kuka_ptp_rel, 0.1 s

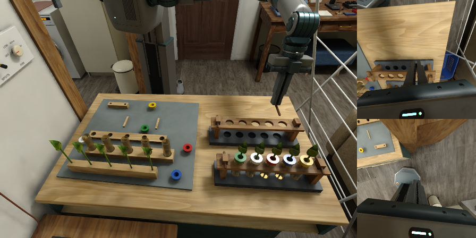R joints 127 38 -85 127 129 -93 92, 373 -141 1260, 0 0 -100, 0 -100 0, 2. L joints 80 107 -86 87 97 -71 5, 345 810 996, 23 1 -97, -43 90 -9, 6. Torso joints 748. Base. Camera 998 744 1485, -62 -33 -71, -43 90 -5

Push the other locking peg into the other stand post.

R: GRIP(6.0)
L: PTP_REL {A1 0.46, A2 0.27, A3 -1.67, A4 -0.64, A5 -0.07, A6 2.46, A7 -2.26}
L: GRIP(0.0)
